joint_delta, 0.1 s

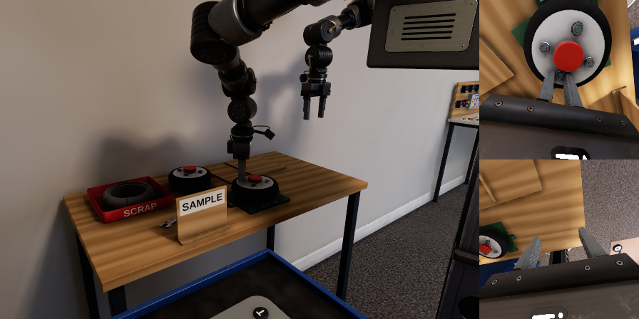R joints 95 44 -116 118 -68 -7 -3, 440 -300 1066, 0 0 -100, -26 -96 0, 70. L joints 73 3 -113 72 -62 -9 14, 501 57 913, 0 -1 -100, -56 83 0, 19. Torso joints 944. Base. Camera -46 770 1255, 59 -75 -30, -79 -62 1

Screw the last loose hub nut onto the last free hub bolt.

R499500500499501499499500 L472513557492463462740491 T501 B500500500
